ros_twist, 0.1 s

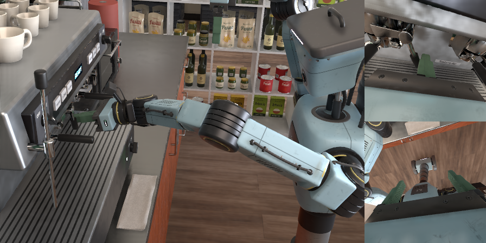R 340 -106 1533, 1 0 -100, 0 -100 0, 110. L 715 15 1301, 97 -6 -24, -6 -100 0, 0. Camera 353 1144 1909, 5 -88 -47, -100 -8 4

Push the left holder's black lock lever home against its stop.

right_twist: {linear: {x: 0.000, y: 0.000, z: 0.000}, angular: {x: 0.00, y: 0.00, z: 0.00}}
right_gripper: {position: 0.110}
left_twist: {linear: {x: 0.004, y: 0.064, z: -0.021}, angular: {x: -0.01, y: 0.04, z: 0.12}}
left_gripper: {position: 0.000}
